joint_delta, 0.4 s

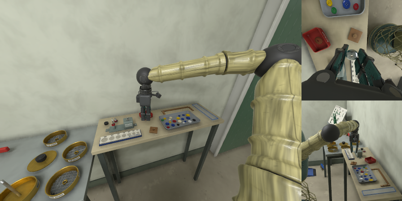R joints 144 47 51 120 -58 -78 -6, 593 -202 114, 1 0 -100, -90 44 -1, 30. Torso joints 436. Camera 134 -37 464, 82 -35 -46, -39 -92 0

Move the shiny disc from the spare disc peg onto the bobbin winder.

R448390542428530531510494
